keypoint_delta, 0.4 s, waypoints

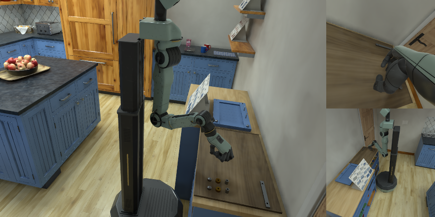R 366 821 958, 5 100 6, 78 0 -63, 17, tips 22 31 129, 23 81 131, 8 53 89, -13 49 80. Base. Camera 912, 3 48 88, 100 -6 0

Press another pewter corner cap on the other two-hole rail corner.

R434501409495500501499500492t500500500m500500500r500500500 B500500500
